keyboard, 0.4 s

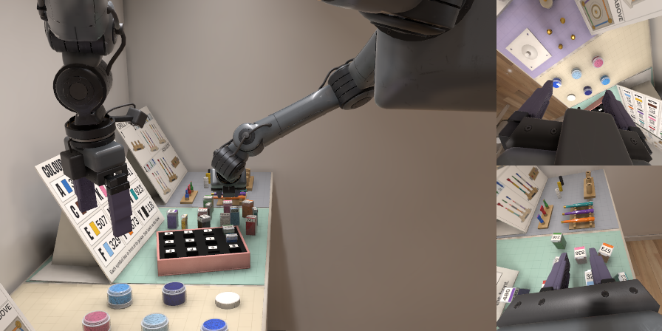R -64 441 1488, -5 59 80, 100 -1 7, 38. L -226 269 792, 1 98 20, -69 -14 72, 94. Base. Camera 533, 0 24 97, 100 1 0

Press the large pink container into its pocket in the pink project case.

R> a3 f10 w34 e1
